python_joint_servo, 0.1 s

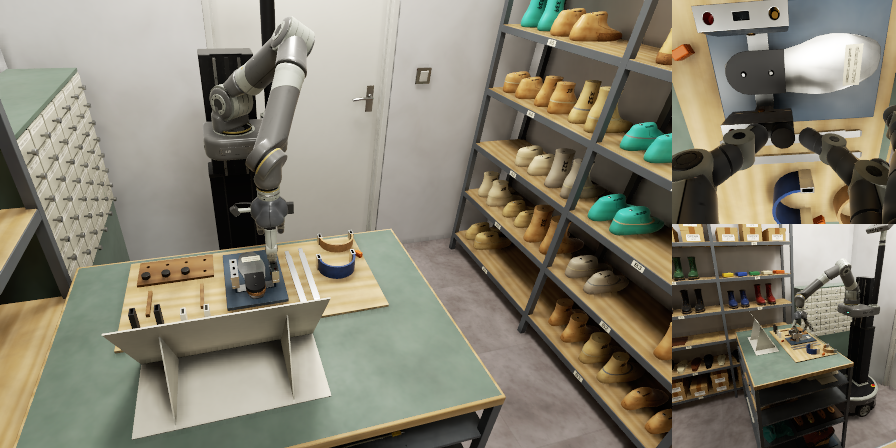R joints -40 48 -48 102 29 60 143, 610 47 126, 0 0 -100, -99 12 0, 30, tips 0 -28 176, 30 102 173, 0 25 178, -30 102 173. Torso joints 862. Base. Camera 1594 -71 858, -80 25 -55, 27 96 4
arm.servo_j([-0.703, 0.836, -0.835, 1.781, 0.505, 1.046, 2.491])
arm.gripper.move(0.030)
arm.move_thumb(0.000, -0.028, 0.176)
arm.move_index(0.030, 0.102, 0.173)
arm.move_middle(0.000, 0.025, 0.178)
arm.move_ring(-0.030, 0.102, 0.173)
torso.move(0.862)
base.move(0.000, 0.000, 0.000)

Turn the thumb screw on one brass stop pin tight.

arm.servo_j([-0.671, 0.812, -0.786, 1.781, 0.466, 1.019, 2.338])
arm.gripper.move(0.031)
arm.move_index(0.030, 0.118, 0.162)
arm.move_middle(0.000, 0.026, 0.178)
arm.move_ring(-0.030, 0.121, 0.160)
